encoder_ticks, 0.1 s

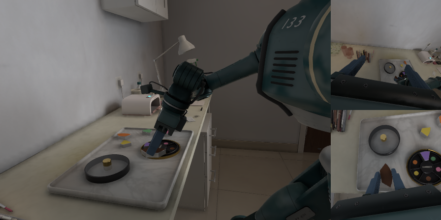R joints 64 13 -76 114 -140 102 77, 421 28 89, 47 9 -88, 18 -98 0, 31. L joints 11 105 36 137 97 -59 -131, 381 234 423, 83 -29 -47, -29 -95 8, 110. Torso joints 307. Base. Camera 242 510 332, 26 -93 -27, -96 -26 -6
2779,2197,1182,3345,455,3204,2926,31,2177,3243,2459,3604,3152,1372,556,110,307,0,0,2048

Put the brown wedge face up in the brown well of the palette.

2829,2204,1133,3349,489,3228,3070,23,2177,3243,2458,3604,3152,1371,556,110,307,0,0,2048
